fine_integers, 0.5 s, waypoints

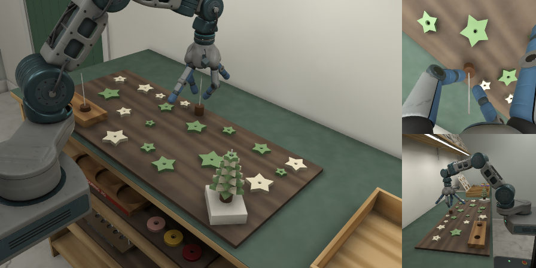R 617 -7 93, 0 0 -100, 0 100 0, 24, tips 0 -21 157, 124 0 138, 0 22 158, -124 0 138. Base. Camera -202 -710 639, 64 54 -54, 67 -74 6
61660,-707,9295,-46,-31391,-51,2401,0,-2147,15734,12374,0,13841,0,2154,15781,-12421,0,13796,0,0,0

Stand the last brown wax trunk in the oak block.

61622,-712,6075,-57,-31432,-12,2421,0,-2144,15730,12394,0,13823,0,2135,15769,-12443,0,13765,-2,0,-2
